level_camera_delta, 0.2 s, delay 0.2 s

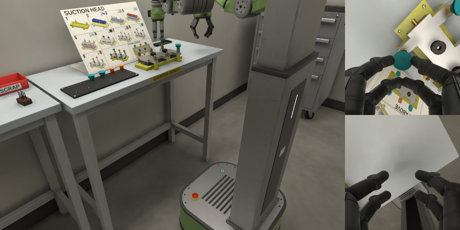R 154 303 1372, 0 100 0, 98 0 18, 40, tips 19 -28 147, 18 28 147, -18 28 146, -18 -28 147. L -78 295 1301, 0 100 0, 2 0 -100, 22, tips 19 19 146, 18 -20 146, -18 -6 142, -18 6 142. Base. Camera 1258, -1 51 86, 100 2 0

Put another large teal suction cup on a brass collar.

R500500500500500500501t500499500i500501500m500500500r500500500 L497500499500500500486t499483493i501524490m500509495r500491495 B500500500
